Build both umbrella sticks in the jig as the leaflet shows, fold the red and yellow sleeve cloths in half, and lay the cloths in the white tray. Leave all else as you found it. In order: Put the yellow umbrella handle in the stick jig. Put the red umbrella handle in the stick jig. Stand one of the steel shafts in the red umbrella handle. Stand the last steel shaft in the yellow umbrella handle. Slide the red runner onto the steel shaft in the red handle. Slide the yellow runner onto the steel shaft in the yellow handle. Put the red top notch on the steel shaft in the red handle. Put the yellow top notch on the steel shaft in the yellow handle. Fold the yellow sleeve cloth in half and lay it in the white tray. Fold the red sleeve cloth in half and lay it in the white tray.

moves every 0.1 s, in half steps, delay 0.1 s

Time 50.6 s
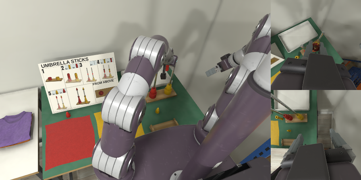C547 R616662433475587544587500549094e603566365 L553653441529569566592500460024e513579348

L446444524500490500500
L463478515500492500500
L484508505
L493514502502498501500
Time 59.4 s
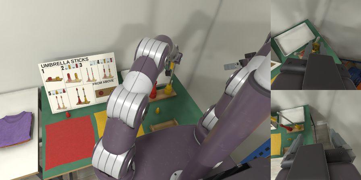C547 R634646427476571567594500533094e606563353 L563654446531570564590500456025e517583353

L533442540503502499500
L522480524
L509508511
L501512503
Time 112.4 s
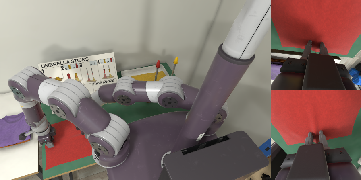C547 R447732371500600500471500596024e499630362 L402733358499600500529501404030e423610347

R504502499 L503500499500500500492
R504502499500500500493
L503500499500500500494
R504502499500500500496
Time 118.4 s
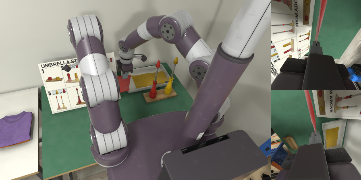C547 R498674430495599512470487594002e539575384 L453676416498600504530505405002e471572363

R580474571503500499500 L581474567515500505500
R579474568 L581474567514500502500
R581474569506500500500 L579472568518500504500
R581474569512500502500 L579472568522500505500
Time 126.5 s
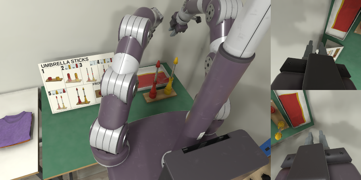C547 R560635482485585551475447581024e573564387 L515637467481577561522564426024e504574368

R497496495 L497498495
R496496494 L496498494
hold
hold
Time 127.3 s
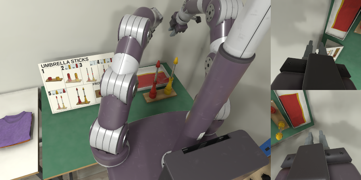C547 R559635481485585551475447581024e573564387 L514636467481577561522564426024e504573368

hold
hold
hold
hold
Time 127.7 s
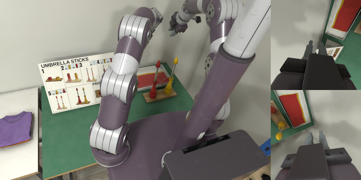C547 R559635481485585551475447581024e573564387 L514636467481577561522564426024e504573368

done
